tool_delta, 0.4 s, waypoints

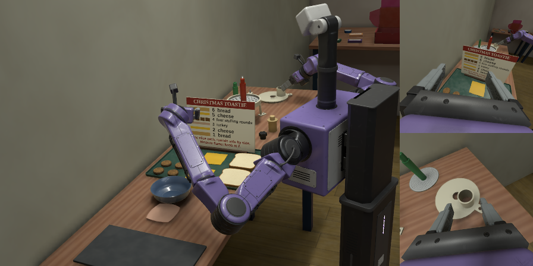R 367 775 2217, -55 65 53, 69 0 72, 63. L -114 579 1491, 7 27 96, 99 13 -10, 94. Base. Camera 844, -4 41 91, 100 9 0

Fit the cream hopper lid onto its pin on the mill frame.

R500501538 L500500500 B500500500
